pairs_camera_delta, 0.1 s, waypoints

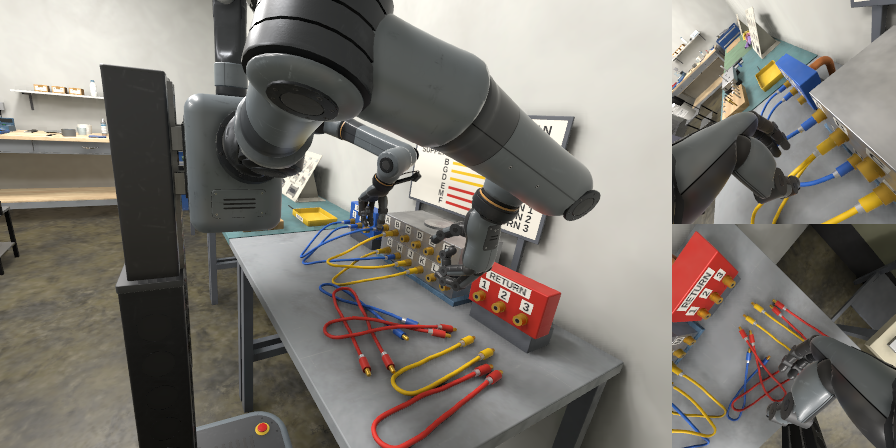R 196 59 603, -49 22 85, 18 97 -14, 47, tips 17 15 124, 26 79 125, 6 79 125, -13 41 66. L 120 -1 1034, -2 98 20, 47 19 -86, 39, tips 17 -19 123, 26 -75 124, 6 -75 124, -13 -40 65. Base. Camera 1279, 8 -95 -30

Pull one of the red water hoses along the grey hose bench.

R: position x=+0 y=+0 z=+0 rotation rx=-0.5 ry=+0.1 rz=-0.4 grip=-1 thumb thumb_x=+0 thumb_y=+0 thumb_z=+0 index index_x=+0 index_y=+0 index_z=+0 ring ring_x=+0 ring_y=+0 ring_z=-1 | L: position x=-2 y=+0 z=-1 rotation rx=+0.1 ry=-0.2 rz=+0.3 grip=+1 thumb thumb_x=+0 thumb_y=+0 thumb_z=+0 index index_x=+0 index_y=+1 index_z=+0 middle middle_x=+0 middle_y=+0 middle_z=+0 ring ring_x=+0 ring_y=+0 ring_z=+1 | base forward=+0 left=+0 turn_left=+0.0
